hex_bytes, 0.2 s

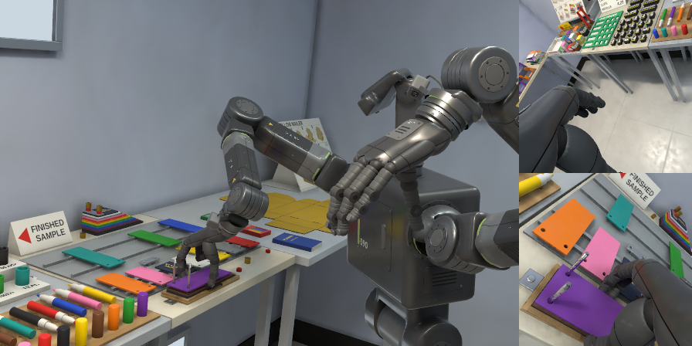R -90 524 1398, 0 100 1, -86 0 50, 56, tips 15 10 124, 24 80 126, 6 81 126, -10 43 56, -22 42 51. L 169 202 792, 0 100 0, 95 0 31, 96, tips 15 12 123, 21 -106 124, 4 -106 125, -13 -107 122, -28 -104 102. Base. Camera 556, 2 19 98, 100 -10 0

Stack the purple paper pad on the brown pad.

7FF80082180080080061F8047DD80180082180180081F803800800800800800800800800800800800800000800800800800800800800800800800800800800800800800800800
